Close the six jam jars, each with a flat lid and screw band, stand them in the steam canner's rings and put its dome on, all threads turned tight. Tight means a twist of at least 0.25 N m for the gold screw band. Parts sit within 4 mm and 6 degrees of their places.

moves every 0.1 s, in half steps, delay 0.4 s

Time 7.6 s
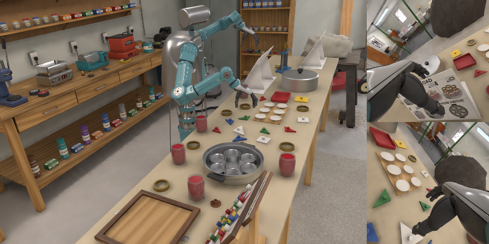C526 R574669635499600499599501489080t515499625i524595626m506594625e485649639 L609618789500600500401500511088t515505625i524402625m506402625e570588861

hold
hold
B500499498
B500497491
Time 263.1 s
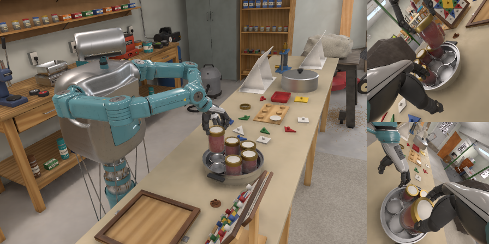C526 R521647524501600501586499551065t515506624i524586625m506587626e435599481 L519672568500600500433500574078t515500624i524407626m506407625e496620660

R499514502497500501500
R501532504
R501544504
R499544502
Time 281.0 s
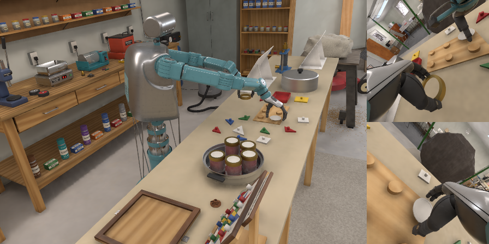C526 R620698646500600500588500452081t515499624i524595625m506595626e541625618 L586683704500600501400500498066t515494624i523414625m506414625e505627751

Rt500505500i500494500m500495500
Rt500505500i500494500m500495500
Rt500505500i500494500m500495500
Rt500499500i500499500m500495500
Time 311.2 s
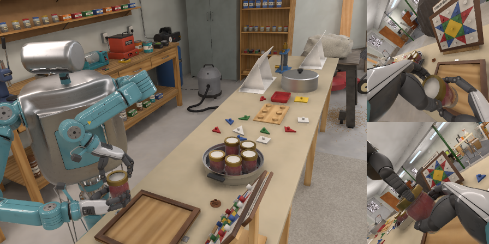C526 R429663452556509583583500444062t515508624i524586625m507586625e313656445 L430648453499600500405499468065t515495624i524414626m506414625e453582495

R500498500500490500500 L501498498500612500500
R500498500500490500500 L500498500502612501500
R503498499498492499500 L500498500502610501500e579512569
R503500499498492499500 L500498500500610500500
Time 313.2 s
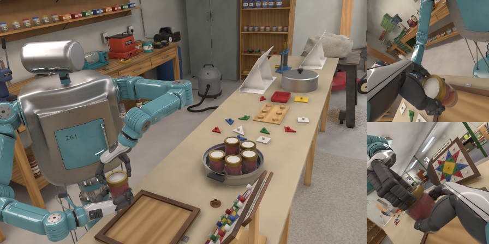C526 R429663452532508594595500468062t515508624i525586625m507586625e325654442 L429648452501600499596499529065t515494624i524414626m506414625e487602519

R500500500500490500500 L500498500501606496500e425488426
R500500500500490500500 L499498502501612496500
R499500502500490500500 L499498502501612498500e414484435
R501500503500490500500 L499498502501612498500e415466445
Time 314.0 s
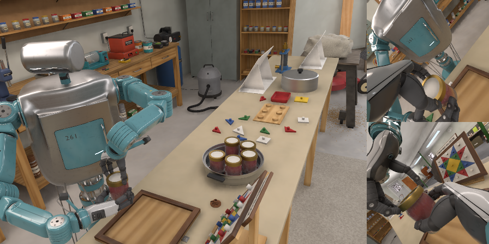C526 R429663452523509597597499477062t515508624i524586625m507586625e331652442 L429648453499600499569500427065t515494624i524414626m506414625e466603498

R500500500 L503498499498524499500e490488497
L500498500498518499500
R499500502500498500500 L500498500500516500500e493486502
R499500502 L500498500500516500500
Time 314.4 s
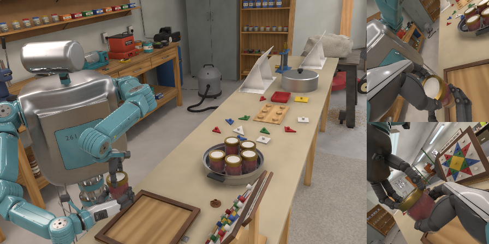C526 R429663452517509598598499483062t515508624i524586625m507586625e335651441 L429648453500600499504499400065t515494624i524414626m506414626e452594492

hold
L500496500500504500500
hold
hold
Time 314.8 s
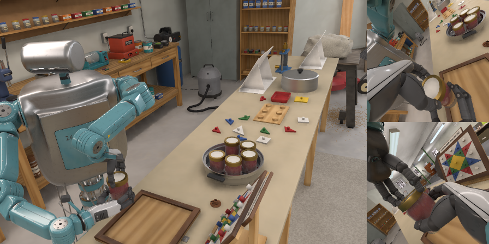C526 R429663452516509598599500484062t516508624i524586625m507586625e335650441 L429648453500600499488499401065t514494624i524414626m506414626e451592492

R500500500t502531495i498484499m499484497
Rt501513499i499493500m500493499
Rt500499500i500501500m500501500
Rt500499500
Rt500499500i500502500m500502500
Rt500499500i500502500m500502500 Lt503465495m500518496
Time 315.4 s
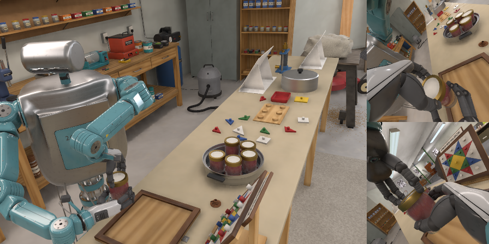C526 R429663451516509598599500484063t516508624i524586625m506586625e336650441 L429648453500600500484500401065t514494624i524414626m506414626e450591492

Rt500496500i500504500m500504500
Rt500491500i500509500m500509500
Rt500493500i500506500m500507500
Rt499497500i500502500m500503500
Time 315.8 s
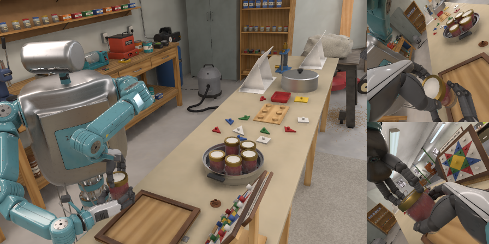C526 R429663451516509598599500484068t516505624i524588625m506588625e336650441 L429648453499600500484499401065t514494624i524414626m506414626e450591492

L499496502498498499500
L499496502498478499500
Rt500501500m500499500 L498496499500452500500e518522504
L500498500502424501500e530520510
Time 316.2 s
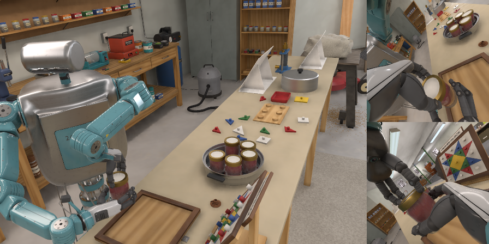C526 R429663452516509598599500484083t516498624i524595625m507596625e336650441 L429648453500600499484499401066t515495624i524414626m506414625e450591492

L500500500499402502500
L501498498499392502500
L500496500499390502500
L500496500499388502500e584490558
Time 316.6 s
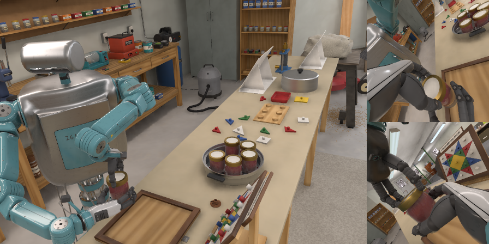C526 R429663452516509598599499484081t515499624i524594625m506595625e336650441 L429648453500600499507499400066t514495624i524414626m506414625e452593492

L500496500499388502500
L500494500499388502500e577476575
L500496500499390502500
L501496498499390504500e555456578
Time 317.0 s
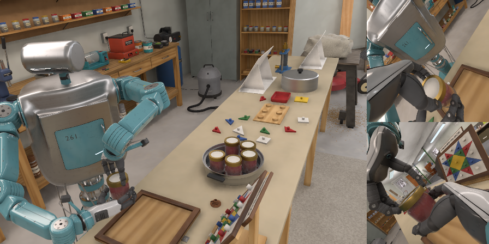C526 R429663451516509598599499484080t515499624i524594625m506594625e336650441 L429649453501600498574498433066t515495624i524414626m506414625e465595498

L500496500497390503500t504464494
L500494500497406503500
L497492501499430504500
L499494502499460502500e489452515
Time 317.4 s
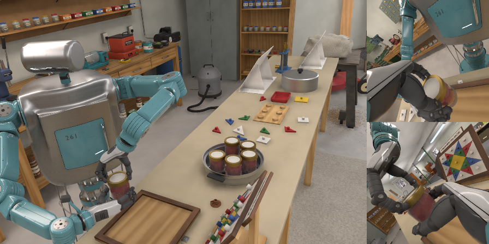C526 R429663452516509598599499484080t515499624i524594625m506594625e336650441 L429649452502600500600498507066t515495624i524414626m506414625e480591513

hold
L500498500
Rt500502500i500498500m500498500 L500498500500500500500
Rt500505500i500495500m500495500
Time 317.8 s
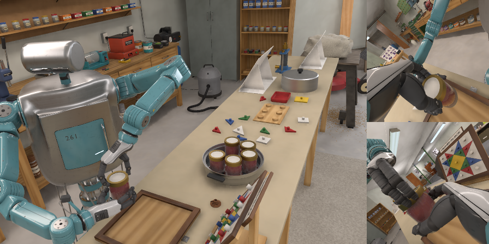C526 R429663452516509598599499484080t515499624i524594625m506594625e336650441 L430648452501600500578500563065t516495624i524414626m506414625e485579524

Rt500505500m500495500
Rt500505500i500495500m500495500
Rt500505500i500495500m500495500
Rt500505500i500495500m500495500 Lt501464494
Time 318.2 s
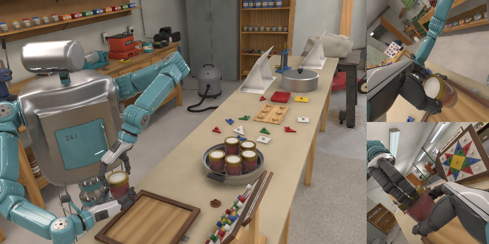C526 R429663451516509598599500484078t515500624i524593625m506594625e336650441 L430648452501600500576500565065t516495624i524414626m506414625e484576525

Rt500505500i499500500m500495500
Rt500509500i499495500
Rt501522499i499489500m500490499
Rt502534495i499482499m500484497
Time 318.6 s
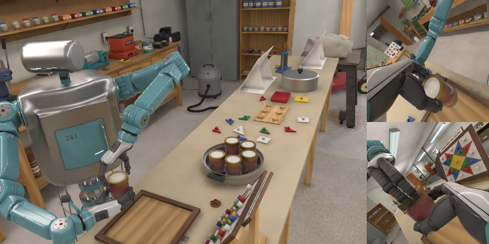C526 R429663452516509598599500484067t515506624i524588625m506588625e336650441 L430648452501600499576500565065t516495624i524414626m506414625e484576525

Rt502534494i499482499m500483497
Rt502535493i499481498m499482496
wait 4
L500498500500526500500
L498498499501554498500
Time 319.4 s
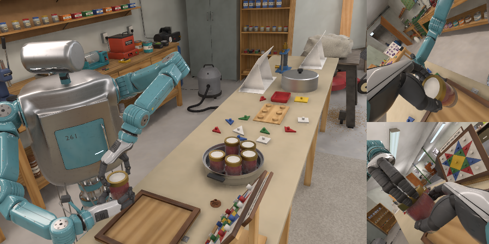C526 R429663451516509598599500484062t515509625i524586625m506586625e336650441 L430648452501600499576500565065t515495624i524414626m506414625e484576525

L500500500501582498500e498570460
L499500502500600500500
L497498501500608500500e459550430
L497498501500606500500e442530425
L497498501501586498500
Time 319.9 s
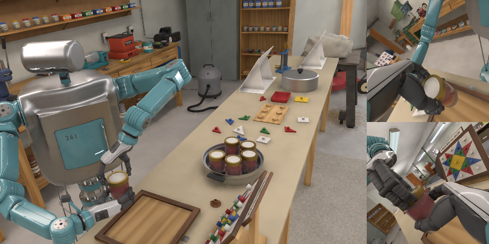C526 R429663452516509598599500484062t515509625i524586625m506586625e336650441 L430648452501600499590499544065t515495624i524414626m506414625e485583523

L499498502501564498500
L500498500501542498500
L500498500499528497500
L500498500499522497500e481494486
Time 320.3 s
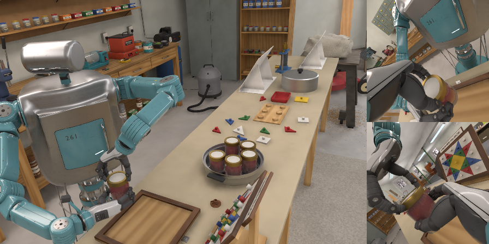C526 R429663451516509598599499484062t515509625i524586625m506586625e336650441 L429648453499600499594500466065t515495624i524414626m506414625e476594507

L500498500501522498500
L500496500501522498500
L500498500499522497500
L500498500498522499500
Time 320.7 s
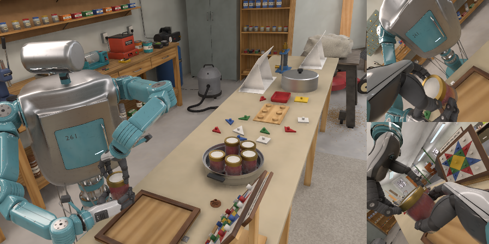C526 R429663451516509598599499484062t514509625i524586625m506586625e336650441 L429649453499600499584500445065t515495624i524414626m506414625e471596503

L500498500500522500500t500464495
L500498500501522498500
L500498500499520497500
L499498502498516499500t497464494m501517496
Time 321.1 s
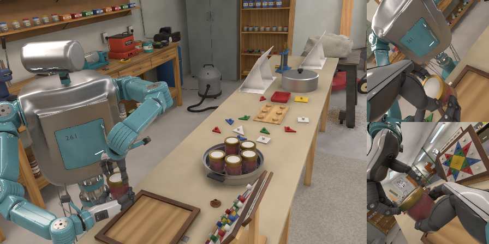C526 R429663451516509598599499484062t514509625i524586625m506586625e336650441 L429649453500600499574500433065t516495624i524414626m506414625e467596500

L499498502500512500500
L500498500500510500500
L500498500501510498500t494464494i499519498e489492494
R500500500500500500500 L499498502500498500500
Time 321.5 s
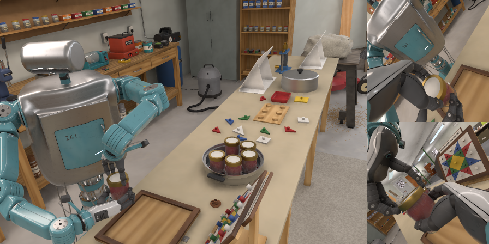C526 R429663451517509598599500483062t515508625i524586625m506586625e335650441 L429649453500600499564500423065t519494625i523413626m505415625e464596498

hold
L500496500
L498496499500504500500
Lt494464494
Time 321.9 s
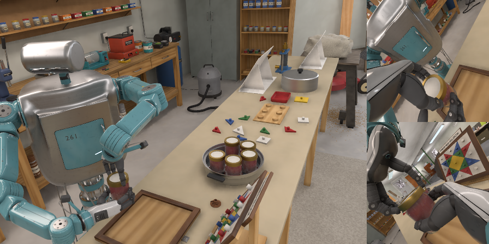C526 R429663451518509598598500482062t515508625i524586625m506586625e335651441 L429649453500600499561500420065t519495625i523413626m506415625e463596497

L499496502500504500500 B500499502
B498495511
B495489524
B493482539
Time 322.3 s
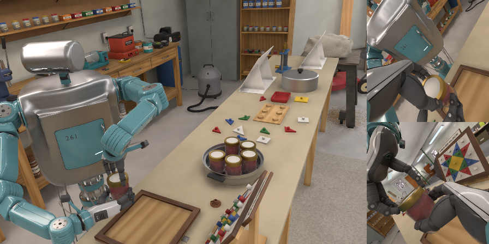C526 R429663451518509598598499482062t515508625i524585625m506585625e334651441 L429649453499600499563500422065t517495625i523414626m506415625e463596497

B491476551
B489471561
Lt493464494i500518499 B488468567
B488466571
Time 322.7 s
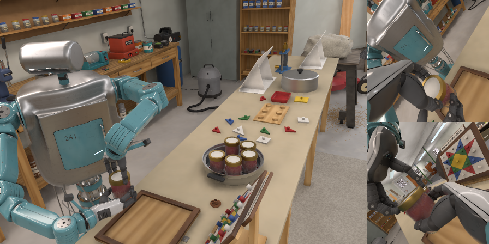C526 R431663454514509599599499486062t515508625i524585625m506585625e336651440 L430649456499600499566500425065t517495625i523414626m506415625e463596501

B489466572
B489467570
B489469564
B490473556
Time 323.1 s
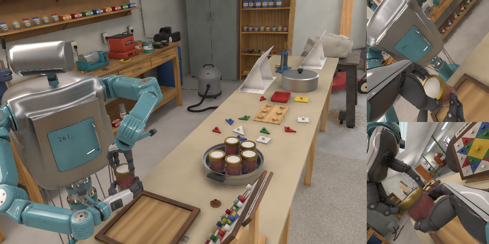C526 R433663466494509599600499506062t515508625i524585625m506585624e342651434 L432648467499600499580500439065t516495625i523414626m506415625e457596516

B492479546
B495485533
L502498501 B497492519
hold
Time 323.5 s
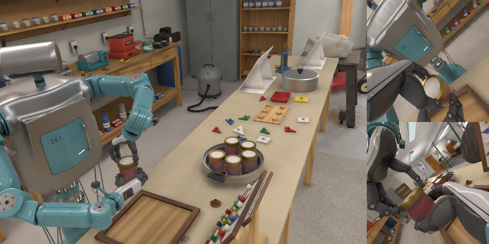C526 R433663478474509596597499526062t515508625i524585625m506585624e351651428 L433649479500600499590500457065t516495625i524414626m506415625e446596533

Lt492464493m501517496
hold
hold
hold
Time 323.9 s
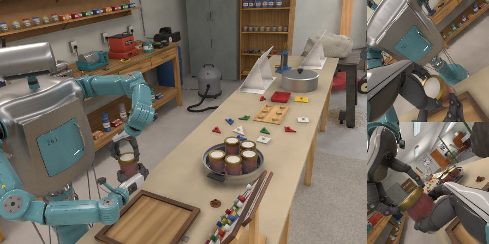C526 R433663483466509594594499534062t515508625i524585625m506585624e356651426 L432649484500600499594500465065t516495625i524414626m506415625e439596540

Rt503536493m500484498
hold
hold
R500500500500500500500t502522498i499490500m500490499 L500498500500502500500
Rt500504500i500498500m500498500
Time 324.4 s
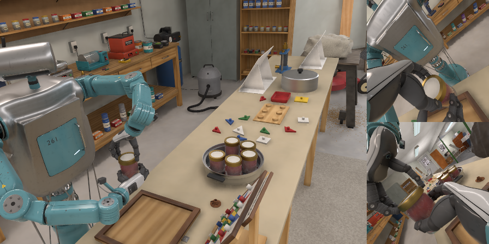C526 R433663483466509594594499534062t515508625i524585625m506585624e356651426 L432649484500600499594500465065t515495624i524414626m506415625e439596540

Rt500499500i500501500m500501500
Rt500499500i500502500m500502500
Rt500499500i500502500m500502500 Lt502464495
Rt500499500i500503500m500503500 Lt508464495i498515498
Rt500494499i500507500m500507500 Lt510464496
